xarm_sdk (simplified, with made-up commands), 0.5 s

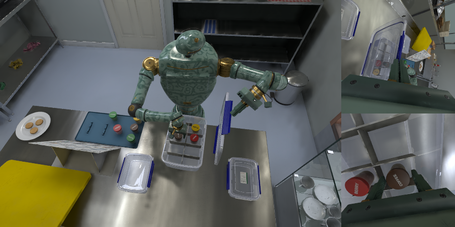R 444 -47 56, 0 0 -100, -12 -99 0, 68. L 509 232 426, 41 -65 -64, -6 -72 69, 2. Base. Camera 1062 34 1204, -57 -10 -82, -9 99 -7
right.set_servo_cartesian([443.6, -46.7, 56.3, 180.0, 0.3, -7.1])
right.set_gripper_position(523)
left.set_servo_cartesian([509.3, 231.7, 425.7, 132.7, -19.6, 14.9])
left.set_gripper_position(16)
base.move(0.0, 0.0, 0.0)

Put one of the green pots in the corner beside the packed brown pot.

right.set_servo_cartesian([439.1, -72.6, 173.2, 180.0, -0.2, -7.8])
right.set_gripper_position(534)
left.set_servo_cartesian([508.9, 231.8, 426.5, 132.5, -19.5, 15.0])
left.set_gripper_position(4)
base.move(0.1, 0.1, 0.0)
